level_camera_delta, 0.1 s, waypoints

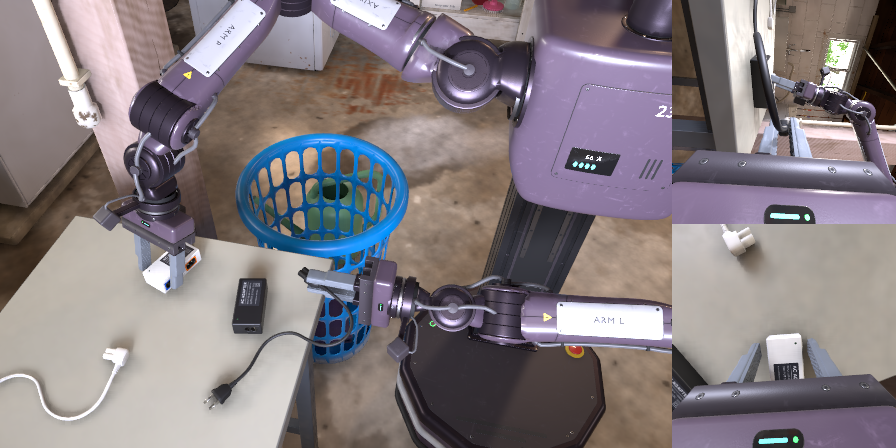R -291 704 572, -14 97 -21, -85 0 53, 62. L -32 672 525, -97 1 24, -1 -100 1, 13. Camera 1532, 0 72 69, 100 0 0

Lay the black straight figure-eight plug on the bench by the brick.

R508461499500500500472 L501500500500500500487
